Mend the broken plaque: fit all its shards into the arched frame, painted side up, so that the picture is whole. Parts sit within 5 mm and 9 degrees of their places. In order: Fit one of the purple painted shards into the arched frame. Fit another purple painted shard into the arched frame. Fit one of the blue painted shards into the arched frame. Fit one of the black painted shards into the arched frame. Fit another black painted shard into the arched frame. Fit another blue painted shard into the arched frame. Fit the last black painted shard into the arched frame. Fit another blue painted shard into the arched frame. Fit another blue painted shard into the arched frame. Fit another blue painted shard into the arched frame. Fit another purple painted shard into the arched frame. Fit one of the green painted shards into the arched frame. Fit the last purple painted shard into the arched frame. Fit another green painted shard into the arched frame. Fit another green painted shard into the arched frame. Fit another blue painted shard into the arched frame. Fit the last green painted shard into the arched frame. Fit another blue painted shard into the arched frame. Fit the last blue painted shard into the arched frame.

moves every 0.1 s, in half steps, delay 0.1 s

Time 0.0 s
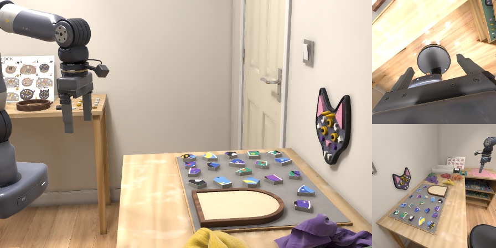C515 R435577539500600500482500402110e364498581

hold
R500494500
R500480500e500482500
R500464500e500464500
R498452500e498456500
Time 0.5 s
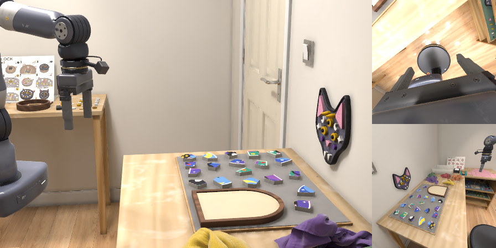C515 R436574539500600500482500402110e364497581

R498450500e498458500
R500456500e500460500
R500460498e500460500
R498470498e502460500
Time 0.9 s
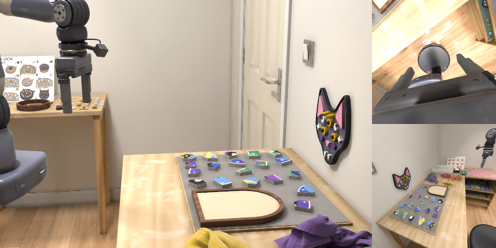C515 R436564539500600500482500402110e364488581

R498482500e502470498
hold
R500500500
hold
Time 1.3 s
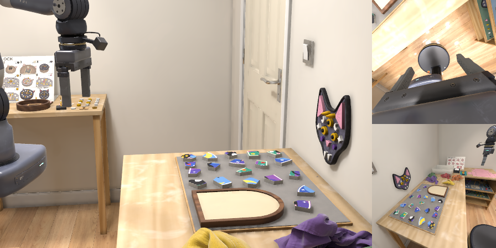C515 R435561539500600500482500402110e364482581

hold
hold
B504500502
B513501506
B524502510
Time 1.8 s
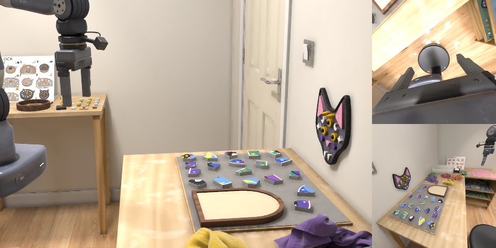C515 R436560540500600500482500402110e365482581

B533503515
B541504519
B550505522
B556506524
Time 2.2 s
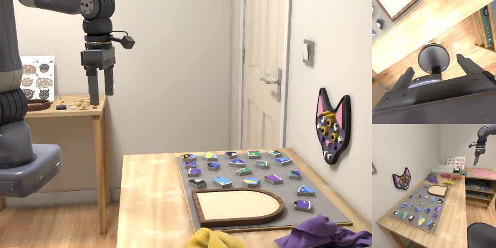C515 R454560543500600500487500401110e378482581

B562506528
B564507530
B567507531
B567507530
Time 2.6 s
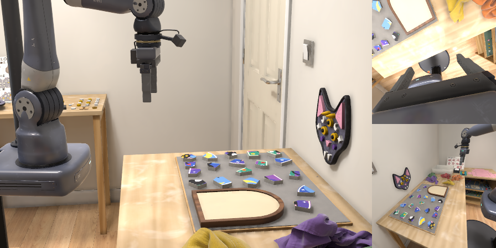C515 R485561551500600500495500400110e405482582

B568507530
B566507529
B561507528
B556506526
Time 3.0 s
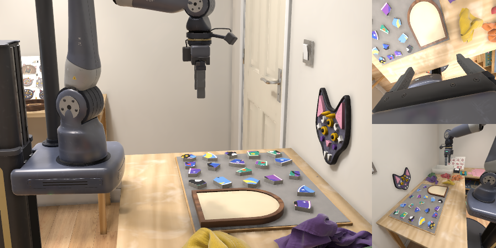C515 R517561562500600500504500400110e435482586

B549505522
B543504519
B534503515
B525502511
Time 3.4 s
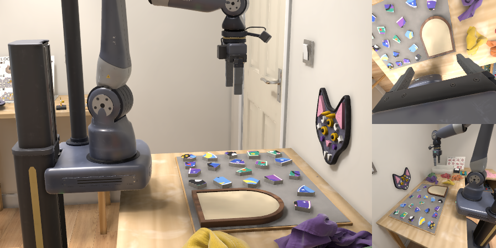C515 R539561572500600500511500401110e457482591

B514501507
hold
hold
hold
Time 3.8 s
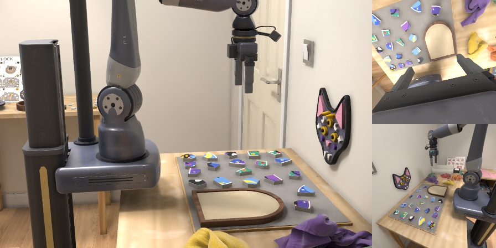C515 R544561575500600500512500401110e464482593

hold
R509516497500486500500
R517536495500468500500
R530564489500446500500
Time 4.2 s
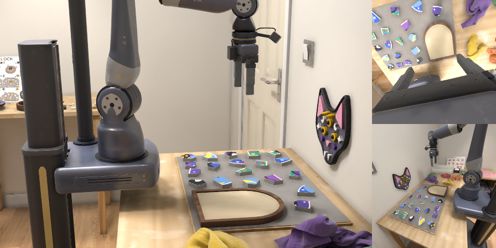C515 R545563575500600500520500402110e464482593

R541586487500426500500
R545600483500416500500
R547602484500412500500
R547602484500412500500
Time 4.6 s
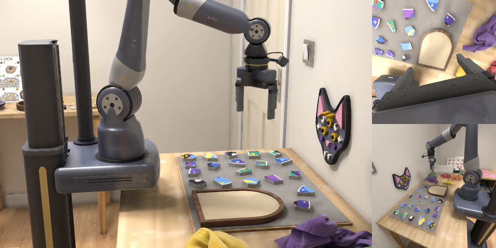C515 R554582572499600500568501426110e478485589

R549600486500412498500
R547600486500412498500
R547600484500412498500
R547596484500416498500
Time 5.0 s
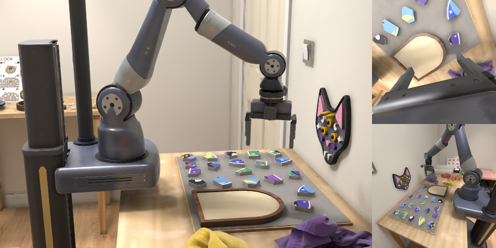C515 R565604569499600500599501484110e497493585

R545592485500420498500
R535574488498436500500
R522546492498456500500
R511520498500478498500
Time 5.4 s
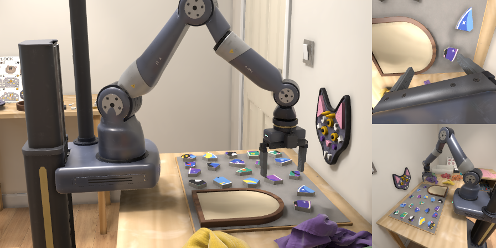C515 R574622566499600500593501536110e512505581

hold
hold
hold
hold
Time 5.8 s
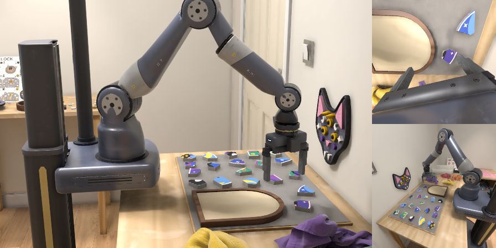C515 R574624566500600500591500541110e515507580

hold
R498498500
R496496499
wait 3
R491500517
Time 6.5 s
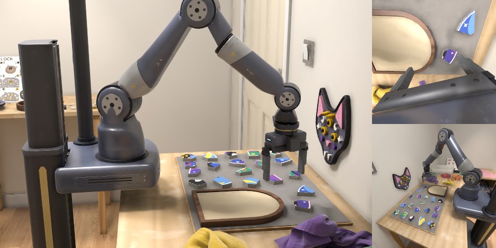C515 R574623566500600500591500541110e514506580

R481500539
R468498572
R457498596500502500500
R451498609
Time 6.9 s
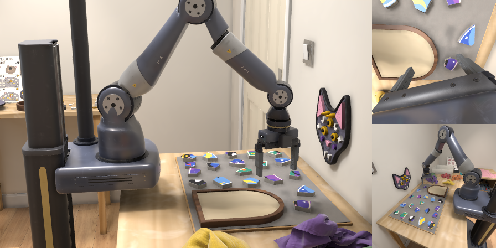C515 R569623577500600500591500541110e512504584

R449500611
R448500613
R449500611500502500500
R451498609
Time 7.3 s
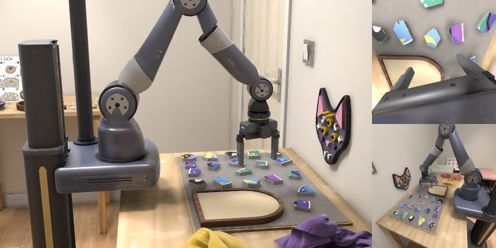C515 R558624602500600500592500540110e507499597

R454498602
R464498581
R475500551502502500500
R488500524
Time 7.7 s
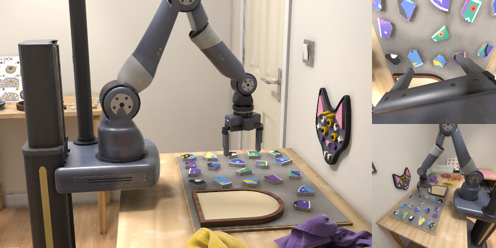C515 R550624621500600499592500539110e502496607

hold
R500498500
hold
R498498502
R490500512500496500500
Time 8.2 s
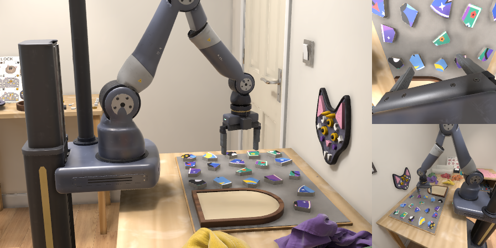C515 R549624623500600500592500539110e501496609

R480500531500494500500
R464498557500492500500
R450498577500488500500
R445500586500486500500
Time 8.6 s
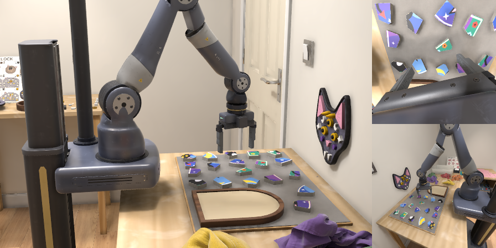C515 R545624630500600500591500542110e499496613

R444500590502486500500
R442498590502486500500
R445498582502488500500
R459498564502490500500
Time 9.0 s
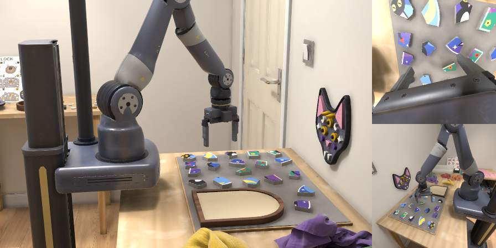C515 R532624650500600500586500551110e493495622

R473500542
R486500520500498500500
R495498505500498500500
R500498498
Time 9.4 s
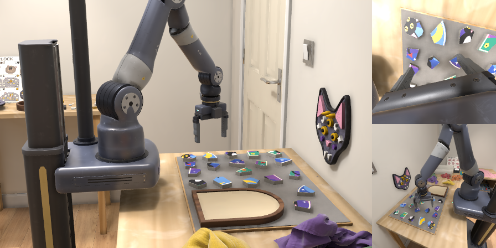C515 R526624660500600500583500555110e490496627

hold
hold
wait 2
R501500496
hold
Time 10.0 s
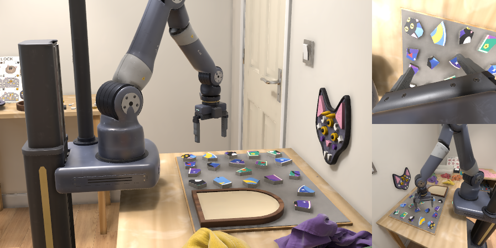C515 R526624660500600500583500556110e490495627

hold
hold
R506498499500516500500
R514498500500536500500
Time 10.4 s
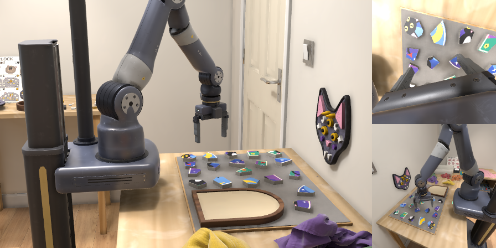C515 R526624660500600500584500555110e490496627

R528500503500564500500
R538500504500586500500
R542498505502598500500
R542498505502600500500
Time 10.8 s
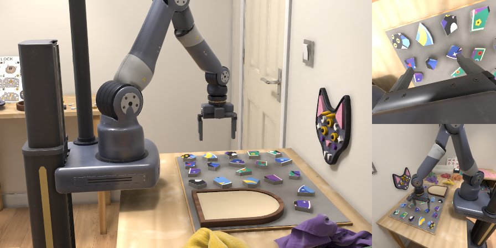C515 R533624661500600500600500506110e493497628

R544498505500602500500
R544500505500602500500
R543500507500602500500
R541498507500600500500
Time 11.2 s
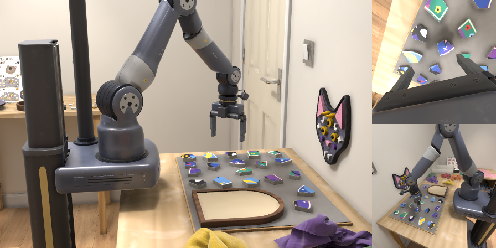C515 R542624663499600500576500435110e498500629

R544498505500600498500
R544498505500602498500
R544498505500602500500
R544498505500602500500
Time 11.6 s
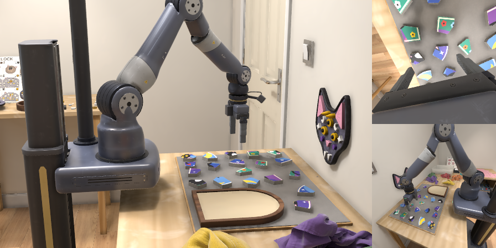C515 R552624664500600500511500401110e503504630

R542498505500600500500
R542500505500600498500
R542500505500600498500
R540498505500596500500
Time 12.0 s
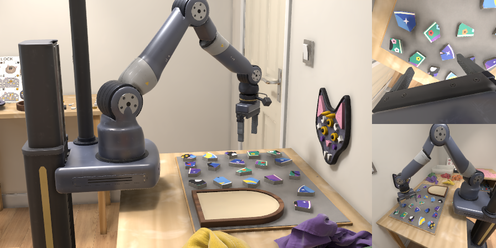C515 R561624666500600500440500420110e508508630

R530498503500574500500
R520498501500550498500
R508498499500524498500
hold
